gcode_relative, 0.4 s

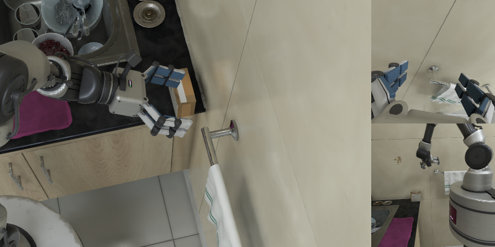R 252 -432 369, -23 -90 -37, -96 13 26, 120. Camera -250 -256 1543, 36 -13 -92, -24 -97 5

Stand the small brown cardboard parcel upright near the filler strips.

G91 G1 X66.8 Y14.9 Z-67.7 A9.8 B-6.1 C1.0 S119.9
